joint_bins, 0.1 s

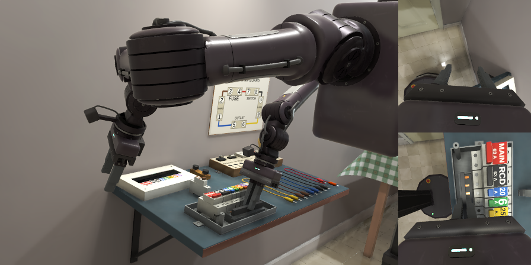R joints 85 24 -123 113 -39 -15 -100, 327 12 48, 0 33 -94, 100 0 0, 9. L joints 26 79 -33 114 -75 -27 5, 446 406 157, 30 14 -94, 90 -36 23, 63. Torso joints 793. Base. Camera -228 791 458, 70 -68 -22, -67 -73 12

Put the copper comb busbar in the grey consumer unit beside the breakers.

128 126 128 127 126 128 130 0 128 128 128 128 128 128 128 146 128 128 128 128
